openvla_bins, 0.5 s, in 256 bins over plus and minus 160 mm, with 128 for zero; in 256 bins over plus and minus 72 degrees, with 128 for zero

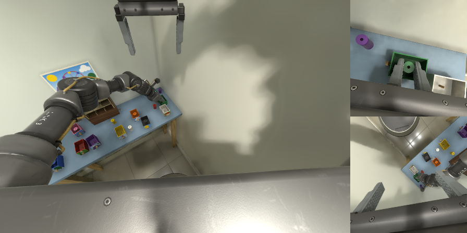R -52 -179 305, 0 55 84, -100 5 -3, 110. L -94 -125 840, 47 21 86, 53 71 -47, 21. Base. Camera 670, 0 -55 -84

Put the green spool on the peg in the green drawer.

128 128 128 128 128 128 255 128 128 128 128 128 128 84 128 128 128
